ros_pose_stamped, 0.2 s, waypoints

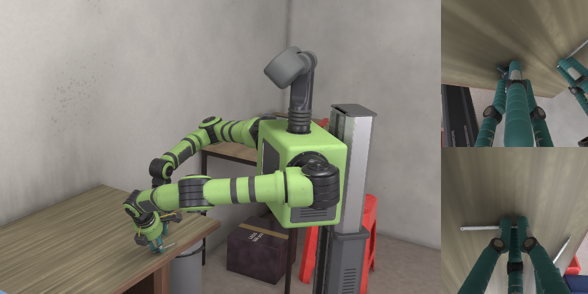R 397 -311 732, 0 0 -100, -98 18 0, 10. L 421 -201 740, -29 -43 -86, 50 -83 24, 22. Camera 555 1298 1563, -20 -93 -31, -98 21 3
right_pose: {position: {x: 0.3974, y: -0.3111, z: 0.7325}, orientation: {x: -0.639, y: 0.769, z: 0.000, w: 0.000}}
right_gripper: {position: 0.0103}
left_pose: {position: {x: 0.4208, y: -0.2014, z: 0.7399}, orientation: {x: 0.936, y: 0.229, z: -0.200, w: 0.178}}
left_gripper: {position: 0.0221}

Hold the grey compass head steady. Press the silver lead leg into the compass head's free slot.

right_pose: {position: {x: 0.3952, y: -0.3089, z: 0.7415}, orientation: {x: -0.639, y: 0.769, z: 0.000, w: -0.001}}
right_gripper: {position: 0.0082}
left_pose: {position: {x: 0.4208, y: -0.2014, z: 0.7389}, orientation: {x: 0.936, y: 0.229, z: -0.200, w: 0.178}}
left_gripper: {position: 0.0183}
